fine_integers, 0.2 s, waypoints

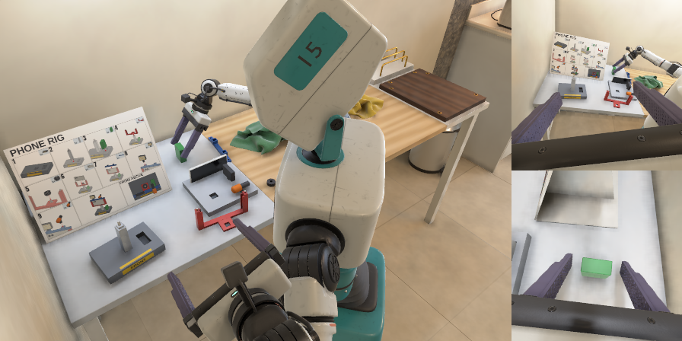R 613 -404 53, 40 41 -82, 72 -70 0, 86. L 216 302 418, 63 -69 -35, -60 -72 35, 128. Base. Camera 34 693 954, 19 -74 -64, -97 -25 0
61284,-40394,5256,-25745,-10882,-8095,8600,21627,30162,41760,21004,-4878,12248,12800,0,0,0

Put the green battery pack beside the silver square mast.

61388,-40197,4391,-25755,-10883,-8113,8600,21626,30156,41761,21003,-4878,12249,12800,-2,-1,-1
